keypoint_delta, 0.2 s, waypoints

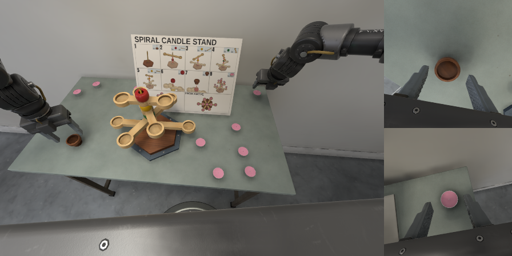R 324 460 553, 4 87 50, 100 0 -8, 55. L -459 468 291, 0 100 0, 91 0 42, 67. Base. Head -4 55. Camera 1269, 0 82 57, 100 0 0

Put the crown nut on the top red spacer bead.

R500500500 L499523499500500501500500501 B500500500 E501500
